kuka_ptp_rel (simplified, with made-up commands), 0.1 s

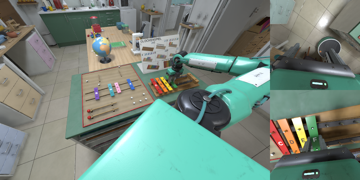R joints 85 115 -100 111 -93 76 25, 280 -665 58, 0 0 -100, -48 -88 0, 27. L joints -6 115 19 113 117 -90 29, 442 445 319, 0 0 -100, 0 -100 0, 110. Torso joints 566. Base. Head -46 48. Camera 106 -58 576, 46 -48 -75, -72 -69 0

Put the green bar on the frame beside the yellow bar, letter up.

R: PTP_REL {A1 -0.12, A2 0.00, A3 -0.30, A4 -0.13, A5 -0.07, A6 -0.41, A7 -0.12}
R: GRIP(0.3)
